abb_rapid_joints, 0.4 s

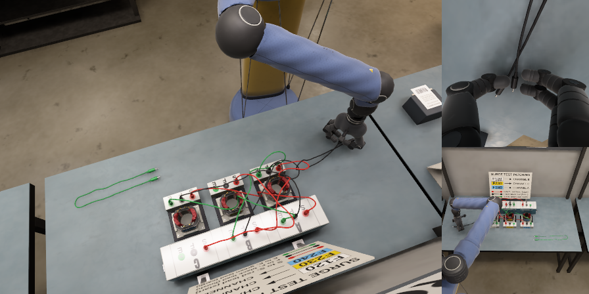R joints 85 13 -113 93 -62 -3 -51, 701 81 13, -3 8 -100, -76 -65 -3, 18, tips 0 -21 158, 15 20 159, -15 20 160. Torso joints 863. Base. Camera 1163 -426 992, -46 2 -89, 14 99 -5
MoveAbsJ [85.4,12.8,-113.2,92.8,-62.0,-3.4,-51.5], vmax, fine, tool0;
g_MoveTo 18.0;
Set_thumb [0.0,-20.7,158.0];
Set_index [15.2,19.9,159.3];
Set_middle [-15.2,19.8,159.5];
Set_torso [862.8];
Set_base [0.0,0.0,0.0];

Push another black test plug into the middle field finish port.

MoveAbsJ [84.7,12.6,-113.5,92.3,-61.5,-4.0,-51.9], vmax, fine, tool0;
g_MoveTo 14.1;
Set_thumb [0.0,-17.0,156.9];
Set_index [15.2,16.8,158.9];
Set_middle [-15.2,17.0,159.2];
